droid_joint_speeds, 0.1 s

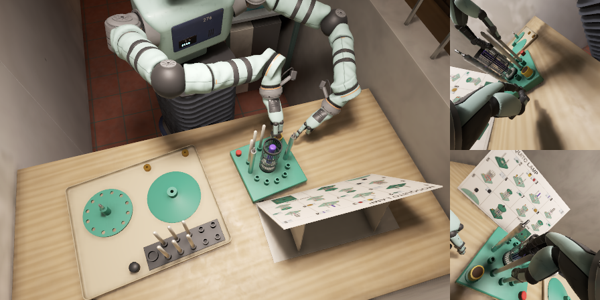R joints 116 24 -88 90 106 -109 147, 523 58 162, 0 0 -100, 94 -35 0, 23, tips 13 21 105, 20 57 106, 5 58 105. L joints 61 61 -48 88 124 -76 -28, 546 207 49, 0 0 -100, -18 98 0, 0, tips 28 -65 79, 24 -93 102, 5 -34 54. Torso joints 189. Base. Camera 905 -325 1000, -41 22 -89, 49 87 -1

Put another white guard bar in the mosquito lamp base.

[0.09, 0.06, 0.07, 0.01, 0.10, -0.03, -0.11, 0.71, 0.000, 0.000, 0.000, 0.000, 0.000, 0.000, 0.000, 0.000, 0.000, 0.00, 0.00, 0.00, 0.00, 0.00, 0.00, 0.00, 1.00, 0.000, 0.000, 0.000, 0.000, 0.000, 0.000, 0.000, 0.000, 0.000, 0.000, 0.000, 0.000, 0.00]
